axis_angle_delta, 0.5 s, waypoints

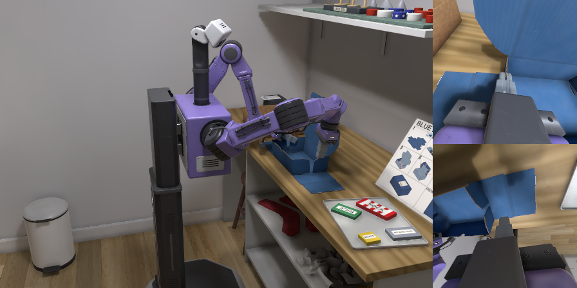R 484 -181 127, -9 19 -98, -6 -98 -18, 0. L 512 144 66, 87 -8 -48, -8 -100 1, 2. Base. Camera -260 -1583 778, 21 91 -37, 97 -23 -1

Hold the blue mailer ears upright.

right position: 1.6 -9.5 -5.5; rotation: 0.95 -0.30 0.10 14.8
left position: 0.2 0.6 -0.4; rotation: -0.99 0.10 -0.02 5.6; gripper: 0.0
base: 0.0 0.0 0.0
